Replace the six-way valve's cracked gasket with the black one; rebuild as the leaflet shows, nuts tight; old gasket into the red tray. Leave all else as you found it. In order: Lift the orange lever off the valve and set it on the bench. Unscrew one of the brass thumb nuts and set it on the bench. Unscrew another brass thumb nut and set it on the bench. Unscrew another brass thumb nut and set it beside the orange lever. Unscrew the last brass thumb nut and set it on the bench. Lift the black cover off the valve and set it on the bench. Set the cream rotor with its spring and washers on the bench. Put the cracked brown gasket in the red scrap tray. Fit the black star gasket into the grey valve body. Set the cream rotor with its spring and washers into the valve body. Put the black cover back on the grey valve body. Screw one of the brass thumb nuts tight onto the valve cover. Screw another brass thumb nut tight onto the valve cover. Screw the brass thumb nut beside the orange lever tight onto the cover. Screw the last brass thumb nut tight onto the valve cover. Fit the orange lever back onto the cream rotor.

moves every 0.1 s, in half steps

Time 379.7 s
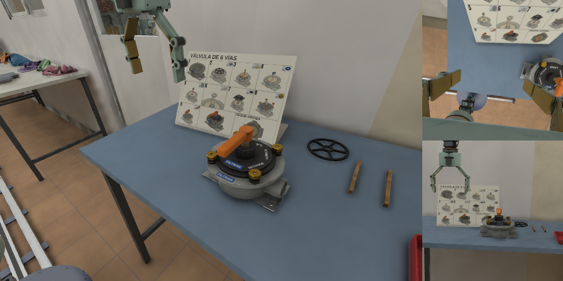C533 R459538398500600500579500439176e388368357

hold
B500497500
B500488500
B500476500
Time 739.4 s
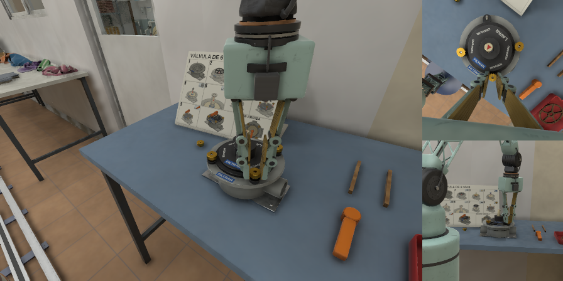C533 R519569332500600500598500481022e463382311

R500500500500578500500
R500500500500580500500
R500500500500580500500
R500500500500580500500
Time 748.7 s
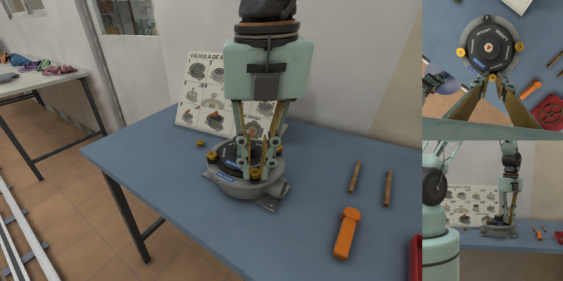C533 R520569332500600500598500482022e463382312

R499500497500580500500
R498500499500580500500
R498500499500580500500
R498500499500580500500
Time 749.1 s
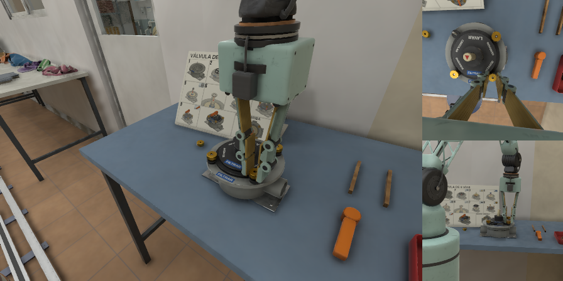C533 R520569332500600500570500429022e463382312

R498500499500578500500
R498500499500578500500
R498500499500580500500
R498500499500580500500
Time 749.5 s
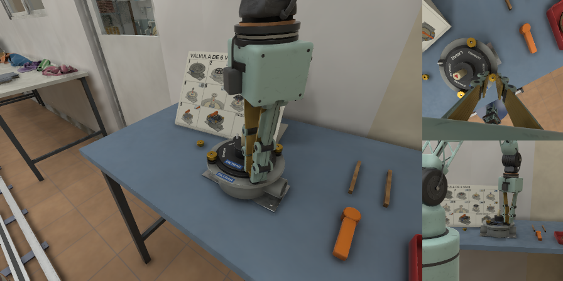C533 R520569332500600500517500401022e463382312

R498500499500578500500
R498500499500578500500
R498500499500580500500
R498500499500580500500
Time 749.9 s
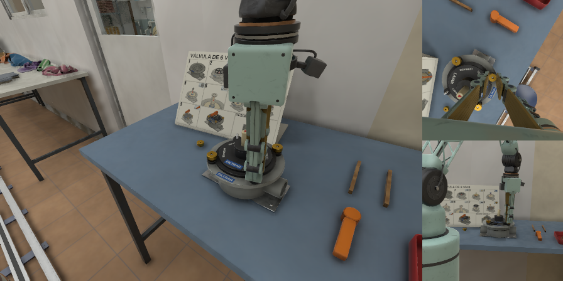C533 R520569332500600500457500410022e463382312

R498500499500578500500
R498500499500578500500
R498500499500580500500
R499500502500580500500
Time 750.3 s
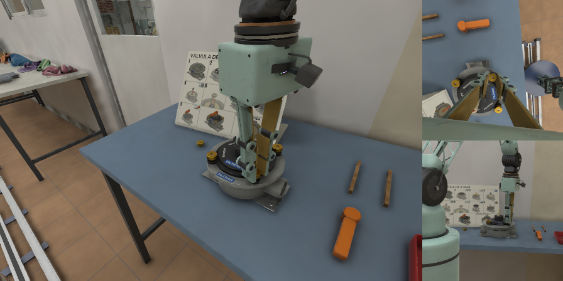C533 R520569332500600500413500450022e463382312

R499500502500578500500
R500500500500578500500
R500500500500578500500
R500500500500580500500
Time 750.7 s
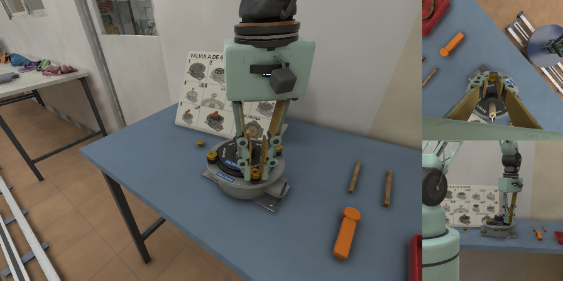C533 R519569332500600500400500508022e464382312

R500500500500580500500
R500500500500578500500
R500500500500578500500
R500500500500574500500
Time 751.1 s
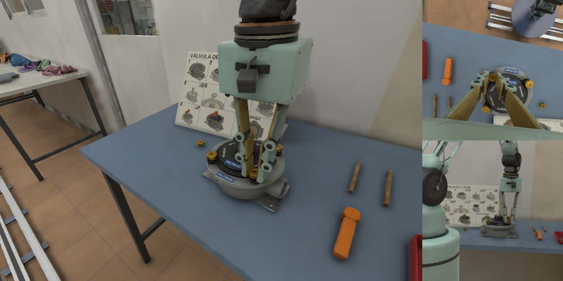C533 R519569332500600500423500564022e464382312

R500500500500558500500
R500500500500538500500
R500500500500518500500
hold
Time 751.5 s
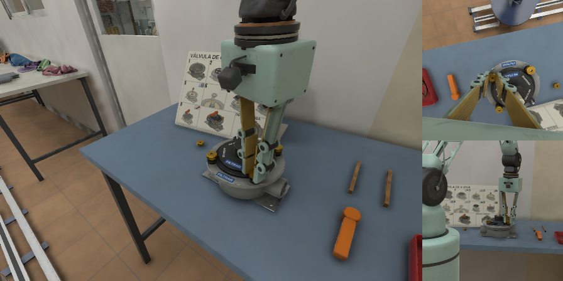C533 R519569332500600500446500584022e464382312

hold
R500500500500500500513
hold
hold
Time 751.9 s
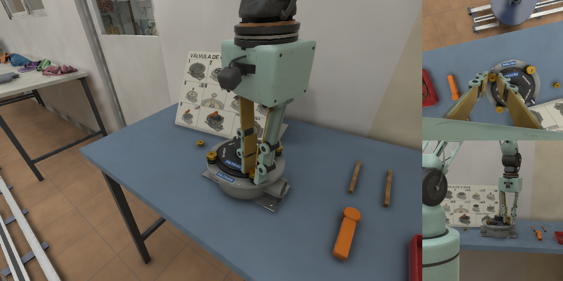C533 R519569332500600500447500585035e464382312

hold
R500500500500496500500
R500500500500484500500
R500500500500468500500
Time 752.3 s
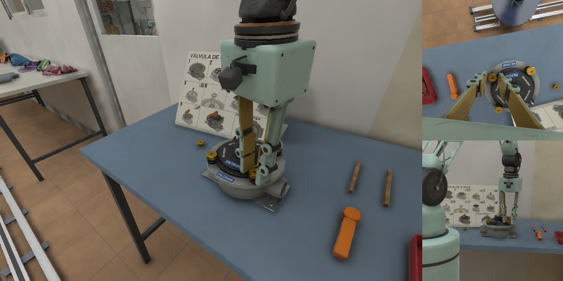C533 R519569332500600500442500582035e464382312

R500500500500446500500
R500500500500428500500
R500500500500420500500
R500500500500420500500
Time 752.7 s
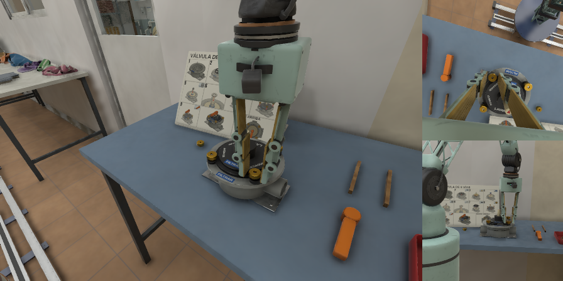C533 R519569332500600500410500544035e463382312

R500500500500420500500
R500500500500422500500
R500500500500422500500
R500500500500420500500
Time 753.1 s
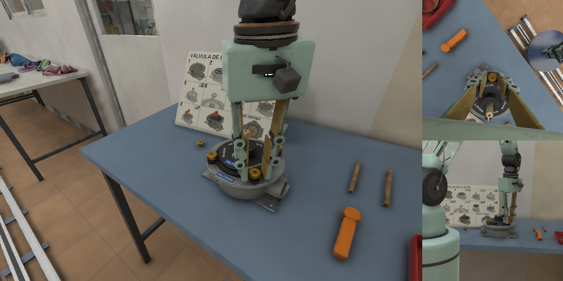C533 R519569332500600500401500485035e463382312

R500500500500420500500
R500500500500420500500
R500500500500420500500
R500500500500422500500
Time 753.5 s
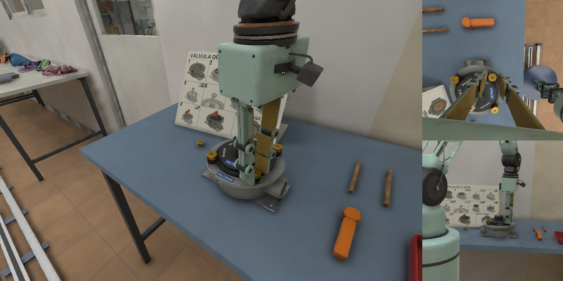C533 R519569332500600500429500430035e463382312

R500500500500422500500
R500500500500420500500
R500500500500420500500
R500500500500420500500
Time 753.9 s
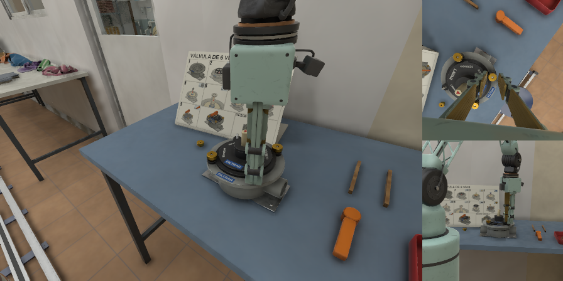C533 R519569332500600500481500402035e463382312

R500500500500420500500
R500500500500422500500
R500500500500422500500
R500500500500420500500
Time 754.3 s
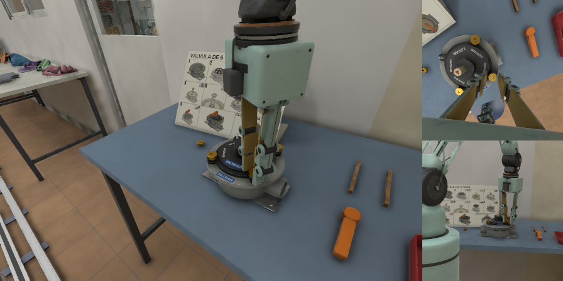C533 R519569332500600500541500409035e463382311

R500500500500420500500
R500500500498420499500
R500500500498420499500
R500500500500422500500
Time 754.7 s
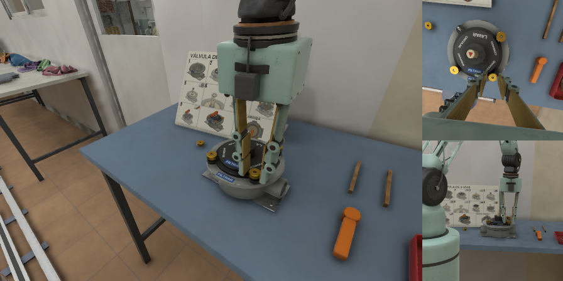C533 R519569332500600500586500449035e463382312

R501500498500420500500
R500500500500420500500
R499500502500420500500
R500500500500422500500
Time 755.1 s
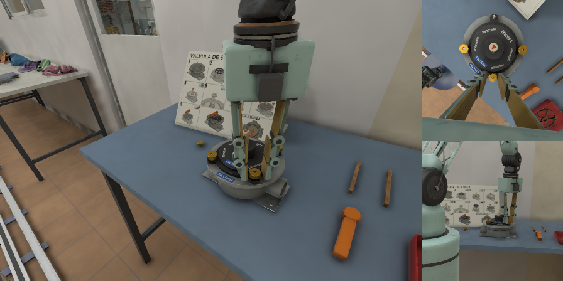C533 R519569332500600500600500508035e463382312

R500500500500424500500
R500500500500440500500
R500500500500460500477
R500500500500480500500
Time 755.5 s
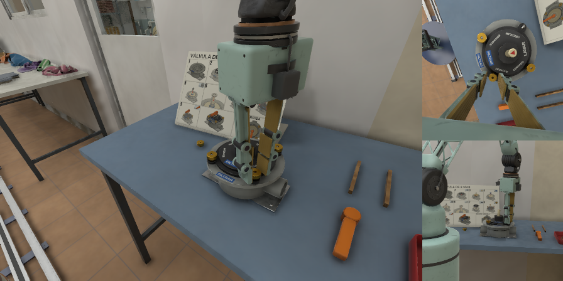C533 R519569332500600500586500551035e463382312

hold
hold
hold
hold
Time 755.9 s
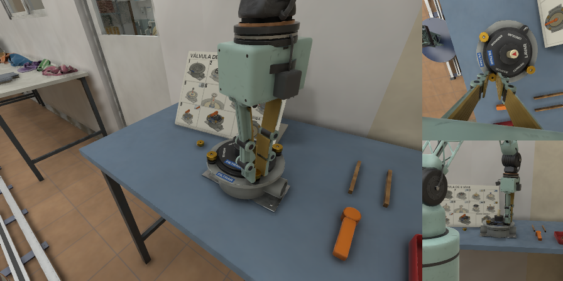C533 R519569332500600500584500554022e463382312

R500500500500502500500
R500500500500514500500
R500500500500532500500
R500500500500554500500
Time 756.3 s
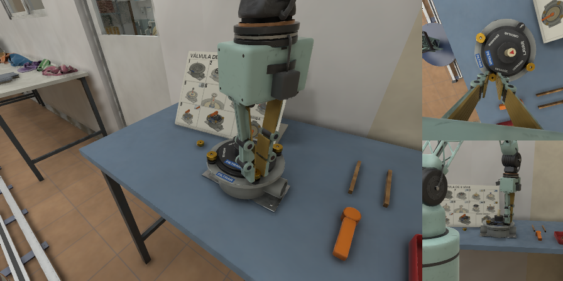C533 R519569332500600500590500543022e463382312

R500500500500570500500
R500500500500578500500
R500500500500580500500
R498500499500580500500
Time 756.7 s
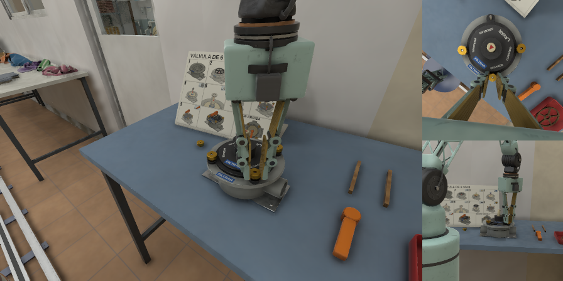C533 R519569332500600500599500487022e463382312

R498500499500580500500
R498500499500580500500
R498500499500580500500
R498500499500578500500
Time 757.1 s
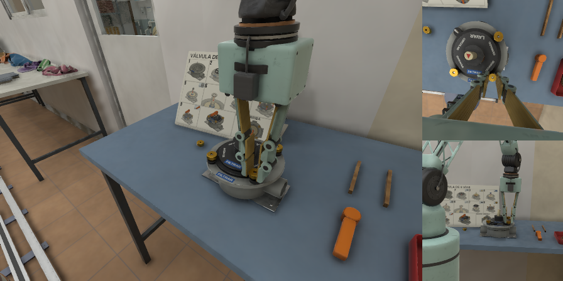C533 R520569332500600500574500432022e463382312

R498500499500578500500
R498500499500580500500
R498500499500580500500
R498500499500580500500
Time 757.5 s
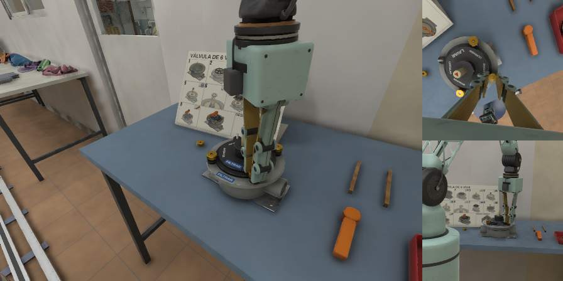C533 R520569332500600500522500402022e464383312

R498500499500580500500
R498500499500580500500
R498500499500580500500
R498500499500580500500
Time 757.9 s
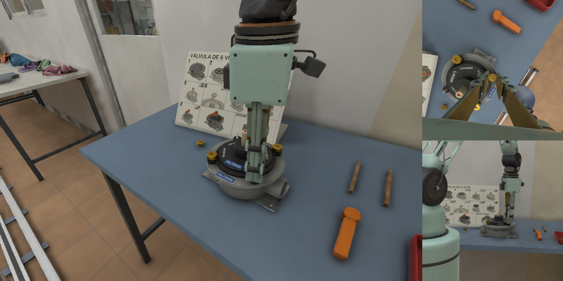C533 R520569332500600500462500408022e464383312

R498500499500580500500
R498500499500580500500
R498500499500578500500
R500500500500578500500
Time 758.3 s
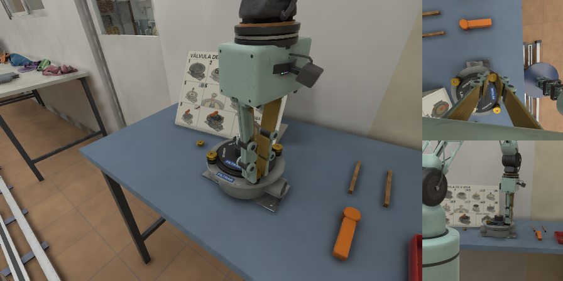C533 R520569332500600500416500446022e464383312

R500500500500580500500
R500500500500580500500
R500500500500580500500
R500500500500580500500
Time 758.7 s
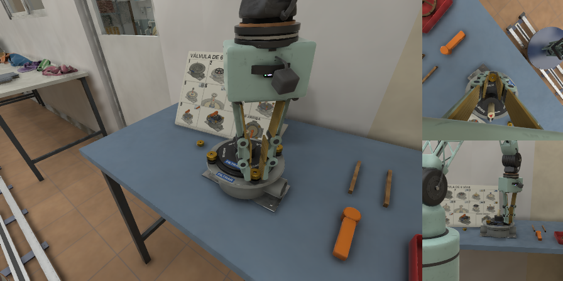C533 R519569332500600500400500505022e464383312

R500500500500580500500
R500500500500580500500
R500500500500580500500
R500500500500578500500
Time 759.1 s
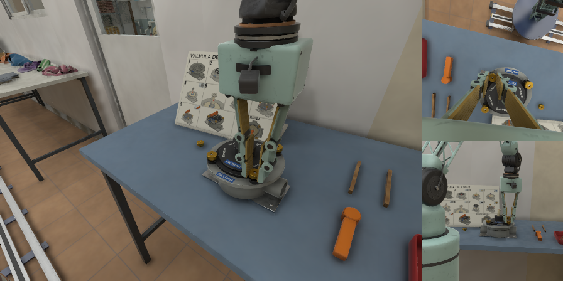C533 R519569332500600500421500561022e464383312

R500500500500562500500
R500500500500542500500
R500500500500522500500
hold
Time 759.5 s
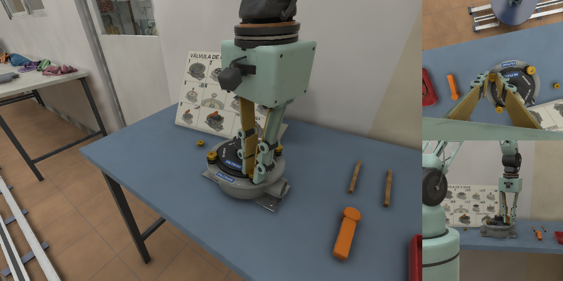C533 R519569332500600500447500585022e464383312

hold
R500500500500500500513
hold
hold
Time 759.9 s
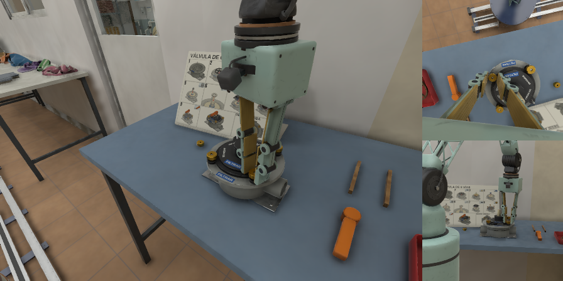C533 R519569332500600500447500585035e464383312

hold
R500500500500498500500
R500500500500486500500
R500500500500470500500
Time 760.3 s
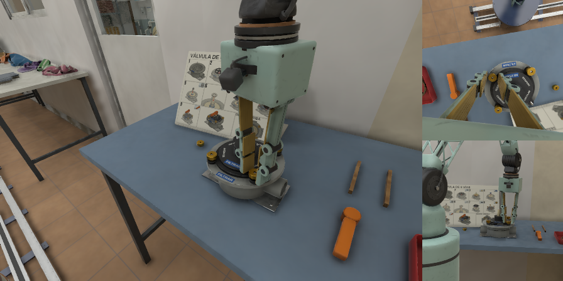C533 R519569332500600500441500580035e464383312

R500500500500450500500
R500500500500432500500
R500500500500422500500
R500500500500420500500
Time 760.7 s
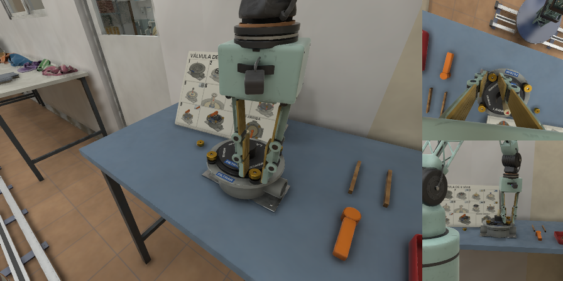C533 R519569332500600500408500540035e464383312

R500500500500420500500
R500500500500420500500
R500500500500420500500
R500500500500420500500
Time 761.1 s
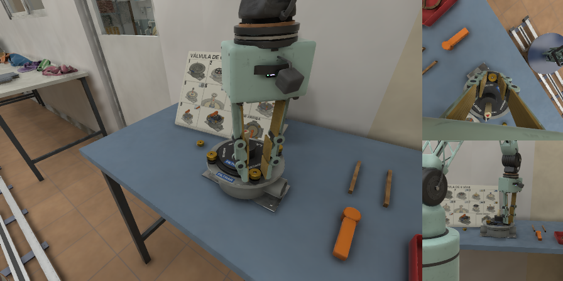C533 R519569332500600500402500480035e464383312

R500500500500420500500
R500500500500420500500
R500500500500422500500
R500500500500422500500
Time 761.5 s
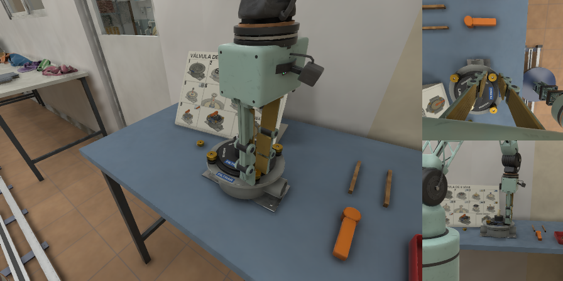C533 R519569332500600500431500427035e464383312

R500500500500420500500
R500500500500420500500
R500500500500420500500
R500500500500420500500
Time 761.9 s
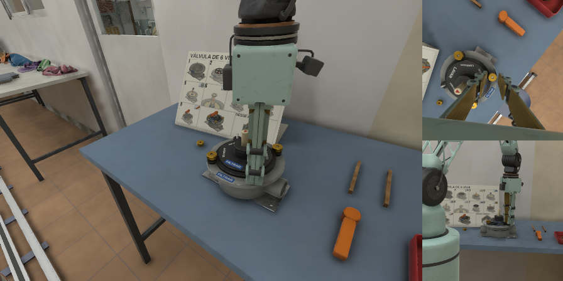C533 R519569332500600500486500401035e464382312

R500500500500422500500
R500500500500422500500
R500500500500420500500
R500500500500420500500
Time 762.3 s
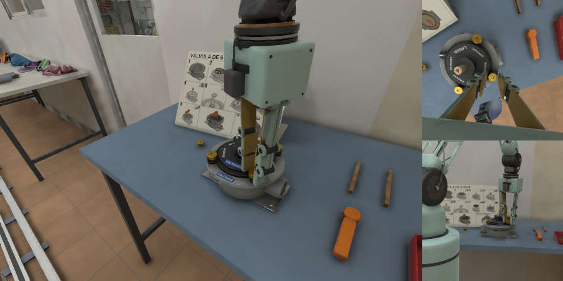C533 R519569332500600500545500411035e464382312

R500500500500420500500
R500500500500420500500
R500500500500420500500
R500500500500420500500
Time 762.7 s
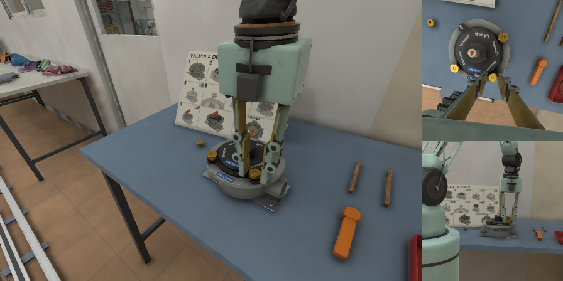C533 R519569332500600500588500453035e464383312

R500500500500422500500
R500500500500422500500
R500500500500420500500
R500500500500420500500
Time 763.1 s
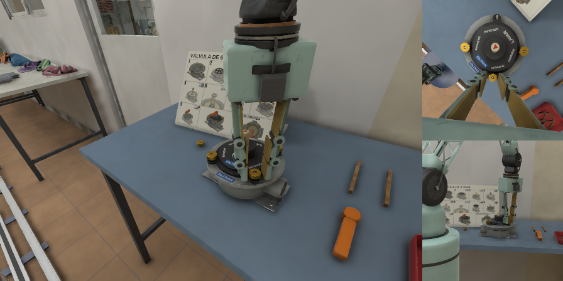C533 R519569332500600500599500512035e464383312

R500500500500422500500
R500500500500436500500
R500500500500456500477
R500500500500476500500
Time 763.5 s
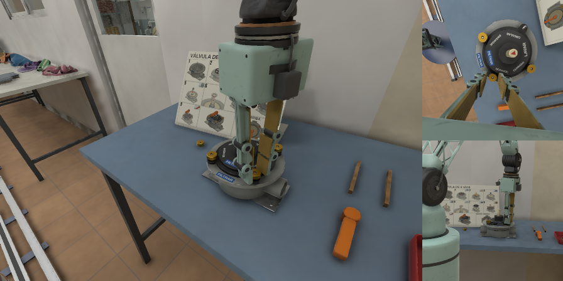C533 R519569332499600500585501553033e464383312

hold
hold
hold
hold
hold
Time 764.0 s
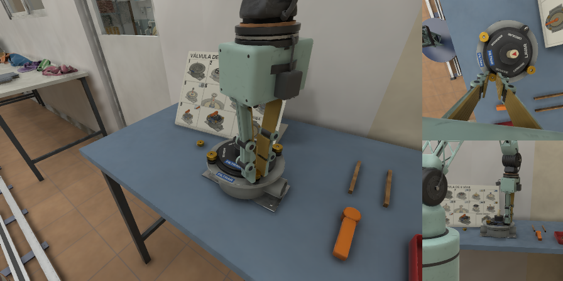C533 R519569332500600500584500554022e464383312

R500500500500512500500
R500500500500526500500
R500500500500548500500
R500500500500568500500
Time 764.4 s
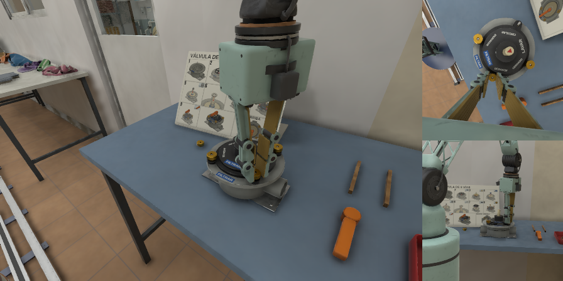C533 R519569332500600500594500535022e464383312

R500500500500578500500
R498500499500580500500
R498500499500580500500
R498500499500580500500
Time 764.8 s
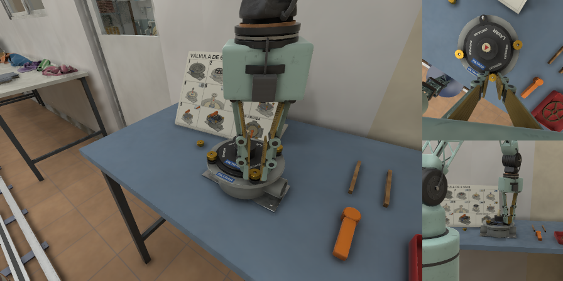C533 R520569332500600500597500476022e464383312

R498500499500580500500
R498500499500580500500
R498500499500580500500
R498500499500580500500
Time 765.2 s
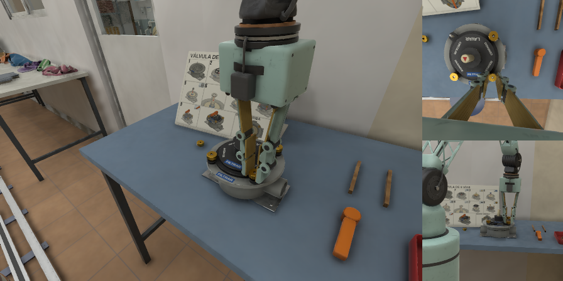C533 R520569332500600500565500424022e464383311

R498500499500580500500
R498500499500580500500
R498500499500582500500
R498500499500582500500
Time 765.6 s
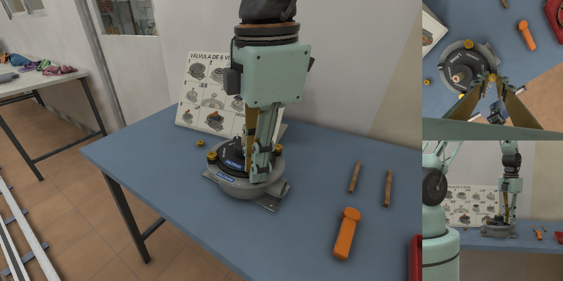C533 R520569332500600500509500400022e464383311

R498500499500580500500
R498500499500580500500
R498500499500580500500
R500500500500580500500
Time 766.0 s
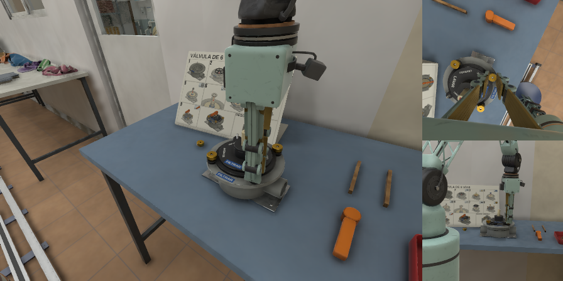C533 R520569332500600500450500414022e464382312

R500500500500580500500
R500500500500580500500
R500500500500580500500
R500500500500582500500
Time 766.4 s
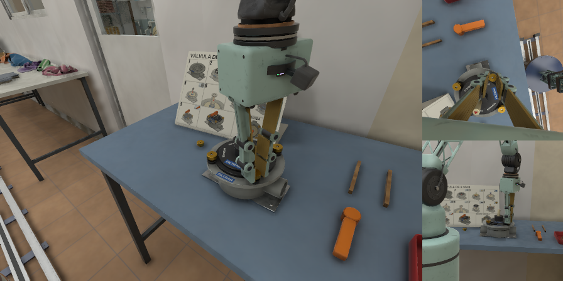C533 R519569332500600500409500459022e464383312

R500500500500582500500
R500500500502580501500
R500500500502580501500
R500500500500572500500
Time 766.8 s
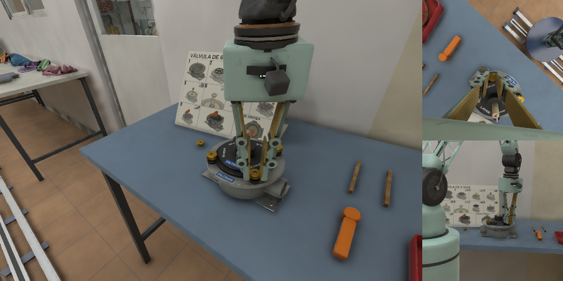C533 R519570332500600500402500519022e464383311

R500500500500554500500
R500500500500534500500
hold
hold
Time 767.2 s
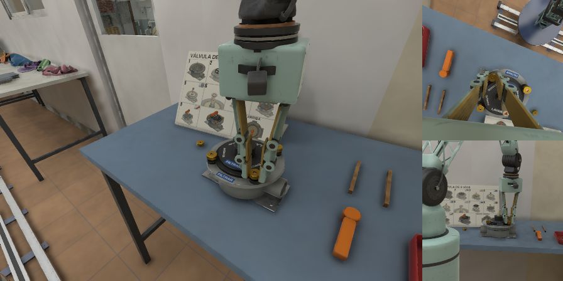C533 R519570332500600500410500543023e464383312

R500500500500504500500
hold
hold
R500500500500504500516
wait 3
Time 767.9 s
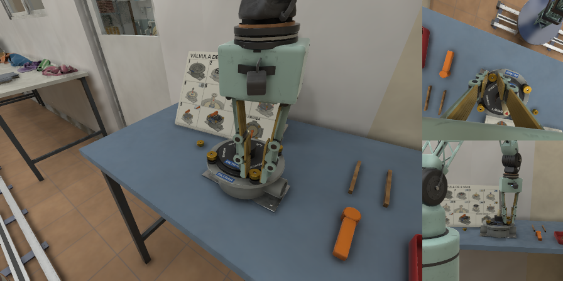C533 R519570332500600500410500544036e464383312

hold
hold
R500494500500496500500
R500484500500488500500
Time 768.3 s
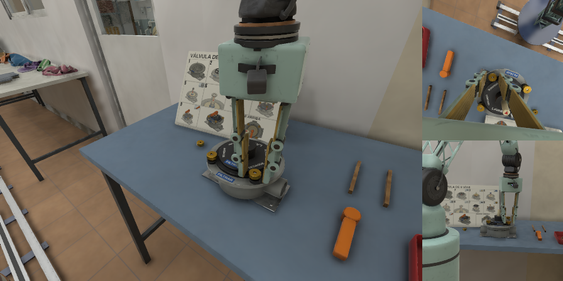C533 R519569332500600500409500542039e463382311

R500464500500476500500
R500440500500462500500
R499424502500450500500
R496424503499444502500
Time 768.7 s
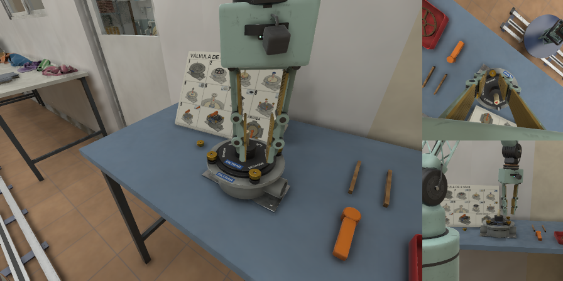C533 R519555332501600500401501512039e455376309

R494440512499442502500
R483460532499442502500
R471482557499442502500
R461502579500442500500
